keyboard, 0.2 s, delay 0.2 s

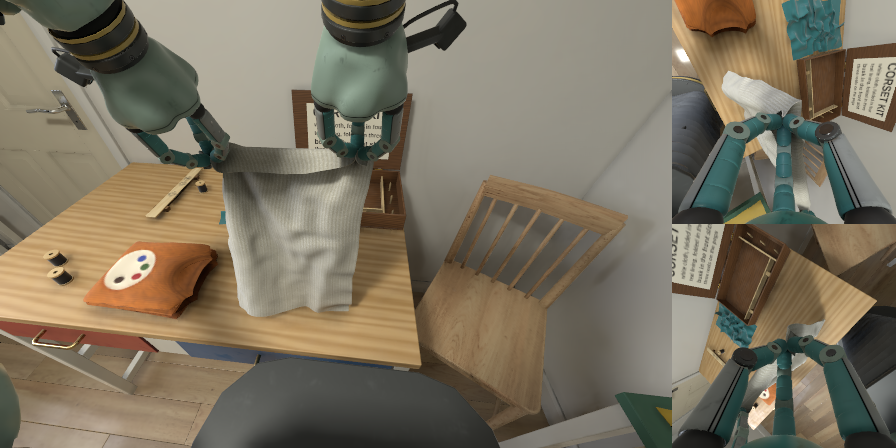R 27 148 311, 5 89 46, -10 47 -88, 0, tips 0 -4 147, 10 7 147, -6 4 147. L -184 170 335, 5 88 47, -25 -44 86, 2, tips 0 7 147, 8 -7 146, -9 -5 147. Base. Camera 553, 0 68 73, 100 0 0

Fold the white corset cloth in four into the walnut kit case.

R> d3 f23 w23 k1 z14 L> d2 f24 w23 k1 z7
